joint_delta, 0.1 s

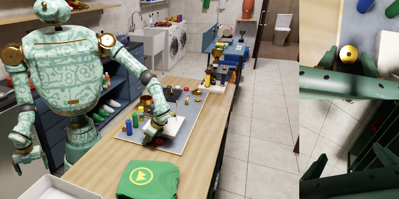R joints 6 2 -4 99 47 -126 48, 374 -235 806, 0 0 -100, 0 100 0, 110. L joints 48 39 -46 60 118 -123 95, 450 334 886, -34 -29 -90, -67 74 1, 59. Torso joints 418. Base. Camera 1295 78 1581, -84 27 -46, 32 95 -3

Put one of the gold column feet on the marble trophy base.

L501499499498501499500472
